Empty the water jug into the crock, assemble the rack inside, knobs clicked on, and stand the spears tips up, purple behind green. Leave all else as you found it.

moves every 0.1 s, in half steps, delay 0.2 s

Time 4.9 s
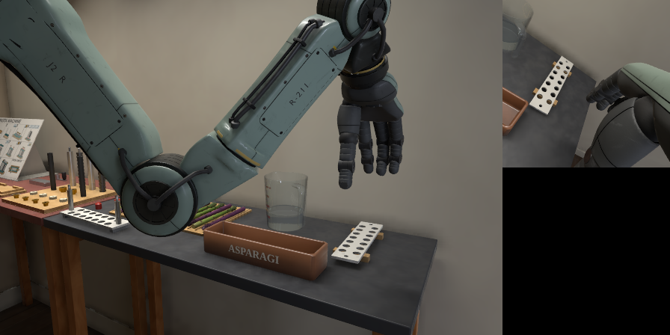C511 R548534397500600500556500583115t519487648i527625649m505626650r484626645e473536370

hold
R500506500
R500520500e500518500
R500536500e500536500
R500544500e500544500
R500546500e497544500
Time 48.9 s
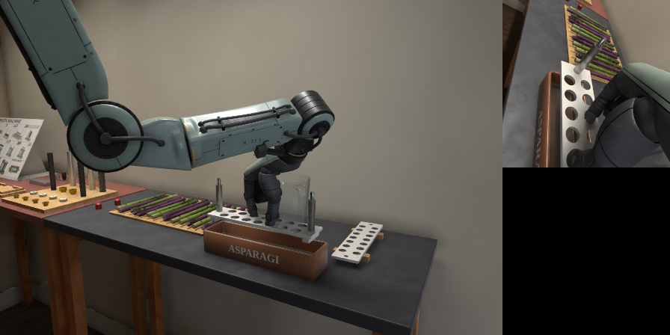C511 R508568439499600503448497585024t520526648i520586650m508554576r486552567e449517383

hold
R498508501499498498500
R500518503
R500524503
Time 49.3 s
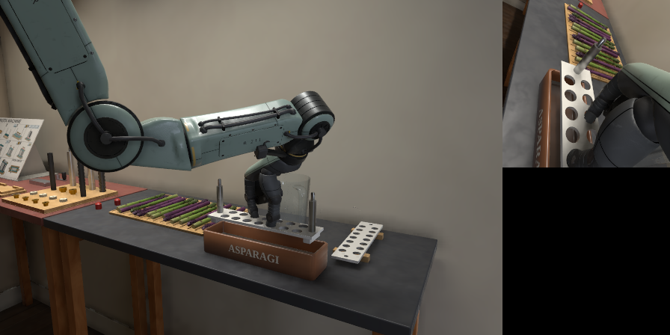C511 R508569439499600502447498585024t520526648i520586650m508554576r486552567e449517383

R501528502
R500534500
R500536500
R500532500
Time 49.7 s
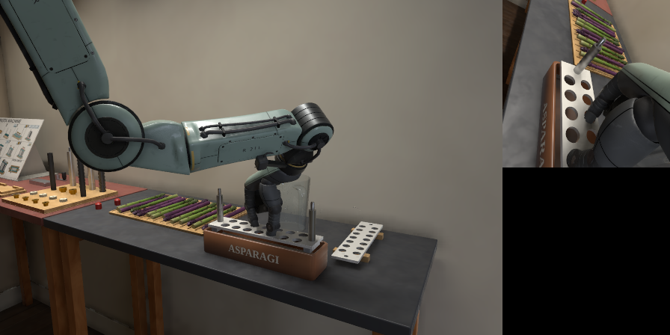C511 R508576439499600502447498585024t520526648i520586650m508554576r486552567e449517384

R500524500
R500518500
R500514500
R500512500
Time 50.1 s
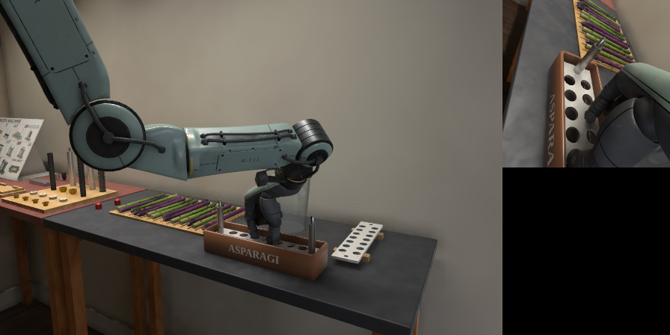C511 R508582439499600502447498585024t520526648i520586650m508554576r486552567e450517384

R500512500
hold
hold
hold
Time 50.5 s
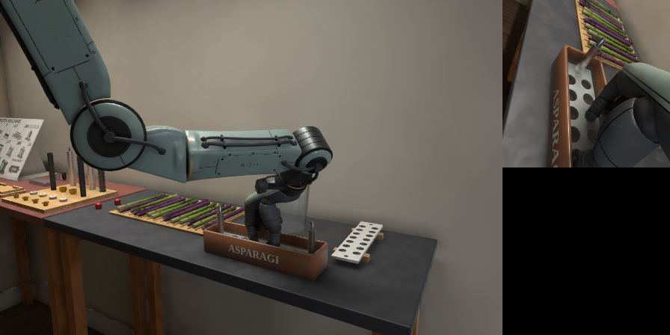C511 R508584439499600502447498585024t520526648i520586650m508554576r486552567e450517384

hold
R500502500t501513498i502487498m500500501r500499501
R500502500498500501500t501507499i501494499m500499506r500498505
R500498500t500499500i500501500m500500507r500497508
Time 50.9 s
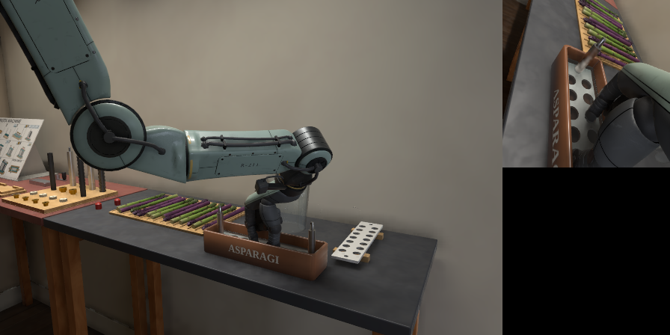C511 R508584439500600502447498585024t520526648i520586650m508554576r486552567e450517384

R500494500500500500500t500497500i500503500m500498510r500499506
R500492500i500503500m500500508r500499507
R500490500t500498500r500499506
R499488498r500499504
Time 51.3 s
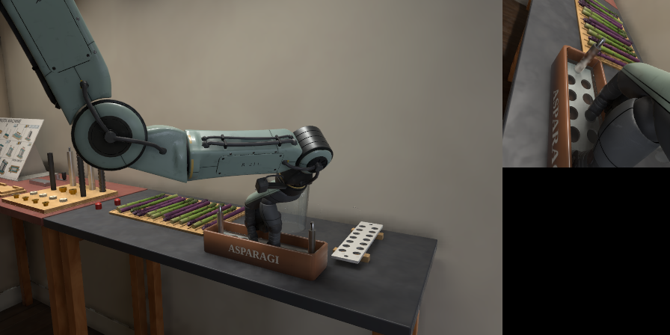C511 R508583439499600502447498585027t520524648i520589650m508552587r487549576e450517384

R497484500m500500501
R498480501i500499500
R500480500
R500484500
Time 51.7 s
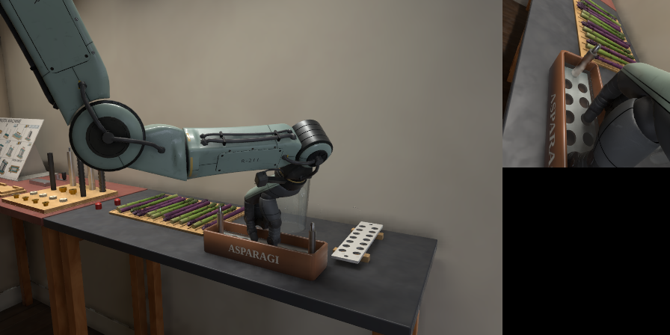C511 R508580439499600502447498585029t520523648i520590650m508553589r487548580e449517384

R500492500
hold
hold
R500482500
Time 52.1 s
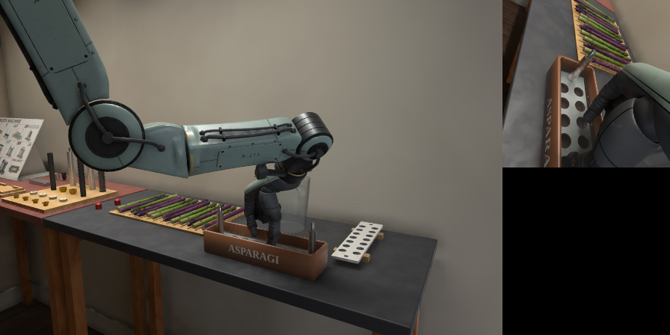C511 R508578439499600502447498585029t520523648i520589650m508553590r487548580e449517384

R500464500500502500500t500498500i500503500
R504460502500510503500t500494500i500506500
R510466503500518503500t500491500i500509500
R518474504498526504500t500491500i500509500
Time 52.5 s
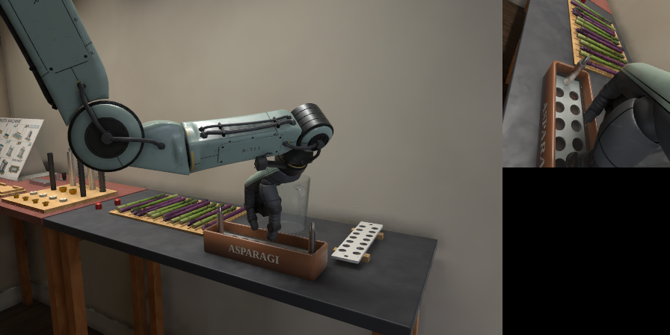C511 R508572440499600502450498586032t519521648i520592650m508553590r487548580e449517383

R526484505498534507500
R533490508499536506500
R533492508499536506500
R536494508499538506500
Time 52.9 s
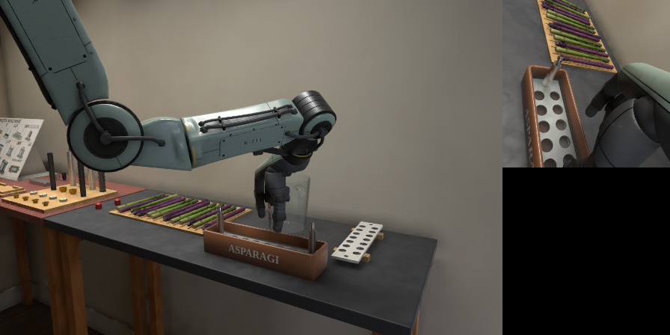C511 R514568441495600501472497596045t520512648i520601650m508553590r487548580e450517383

R537494510499538506500
R537496510499536506500
R539496508500536503500
R539498508500536503500
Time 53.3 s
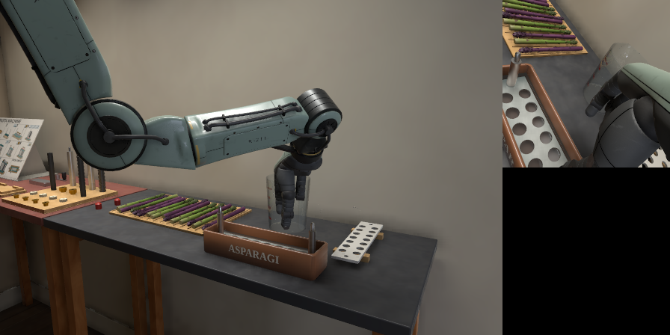C511 R522566443490599502500498600046t520512648i520601650m508553590r487548580e451516383

R539500508500536503500
R537502510500538503500
R534502509500538503500
R534502509501536502500
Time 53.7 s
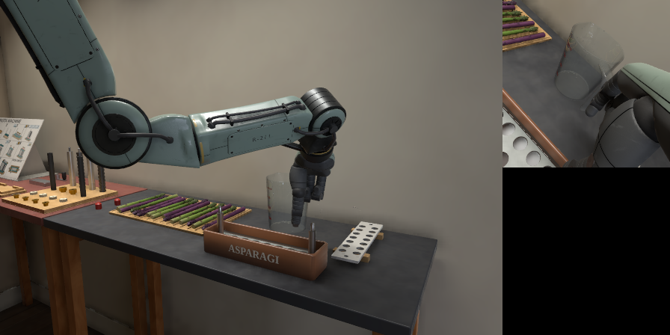C511 R530566445488599505528499596046t520512648i520601650m508553590r487548580e452516383

R534502509501536502500
R533504510501538502500
R530504510500538500500
R527506510502538499500
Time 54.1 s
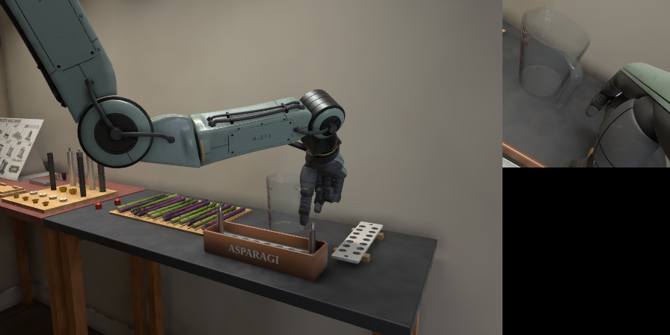C511 R538567447487599509554499584046t520512648i520601650m508553590r487548580e453516384

R527504510503536500500
R526506508503536500500
R526506508503538500500
R525508506503538500500
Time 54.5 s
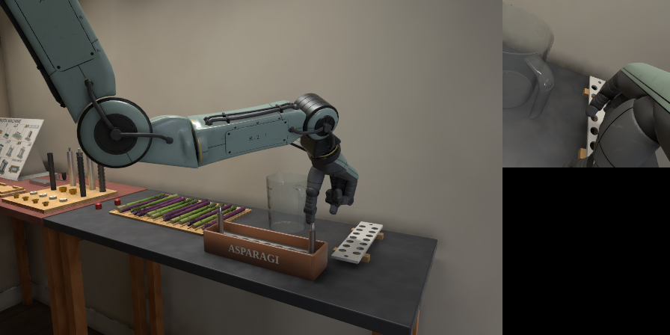C511 R545568449489598514576499565046t520512648i520601650m508553590r487548580e451516385

R525508506504536499500
R523508508504536499500
R522508506503538500500
R524508505504538499500
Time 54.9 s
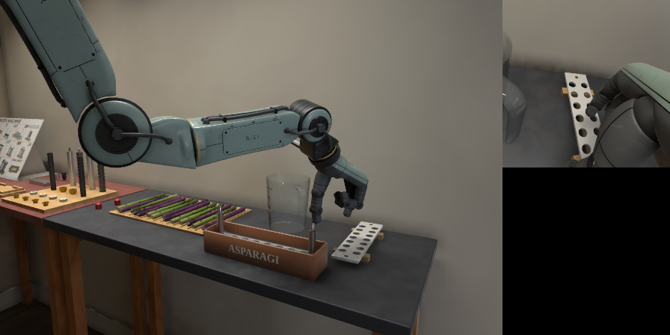C511 R550569451493598520591498541046t520512648i520601650m508553590r487548580e451516387

R524508505504536499500
R522508506504536499500
R522510506504538499500
R521510504504538499500
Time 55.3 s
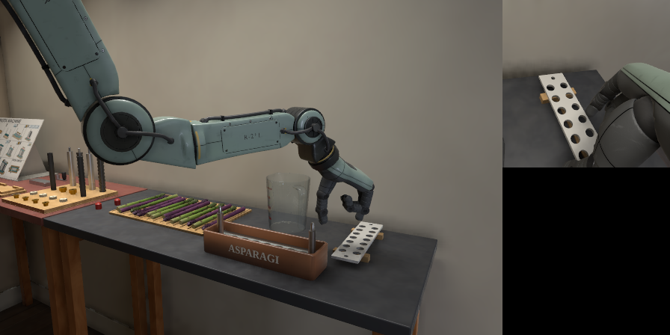C511 R556571453499597525599498514046t520512648i520601650m508553590r487548580e451515389

R519510506504536499500
R518512504506536498500
R518512504505538496500
R518514504503538498500
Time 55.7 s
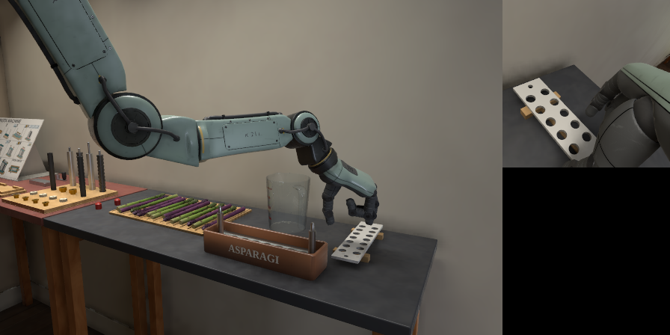C511 R561574454506596528599498485046t520512648i520601650m508553590r487548580e453514393

R515514506504536499500
R514514505504532499500
R508512504503526498500
R505508504503520498500
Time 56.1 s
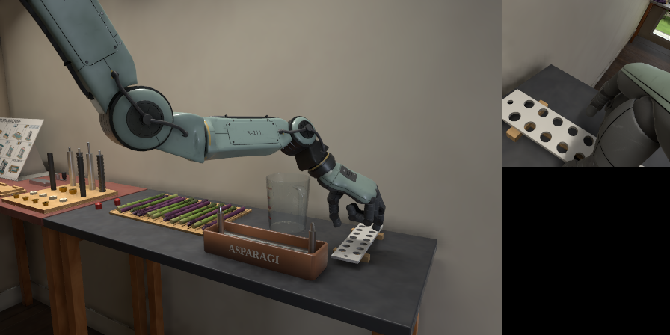C511 R565577455515595529591498459046t520512648i520601650m508553590r487548580e457511399

R501508502502514499500
hold
hold
hold
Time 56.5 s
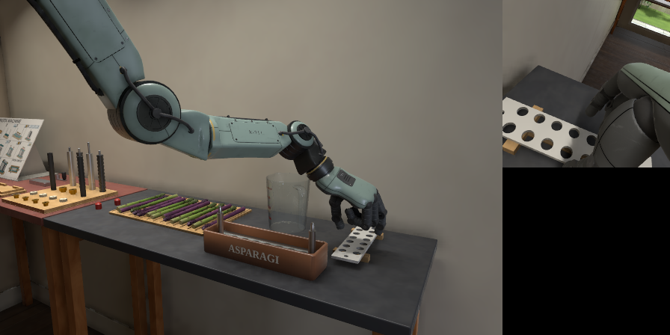C511 R565578455519594528586497450046t520512648i520601650m508553590r487548580e458509401

R502512503501500502500
R505522506
R506524508
R503520508
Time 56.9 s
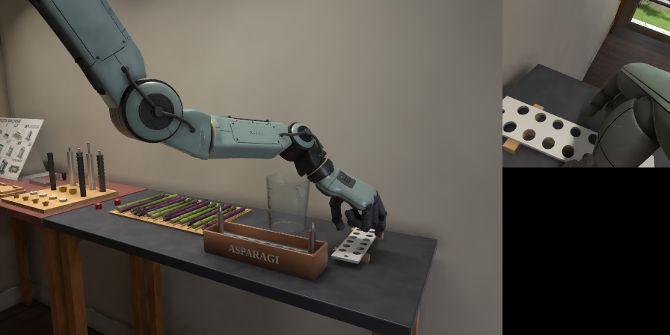C511 R566581456519594529586498450046t520512648i520601650m508553590r487548580e460508402

R504518505
R502516503
R502512503
R502510503
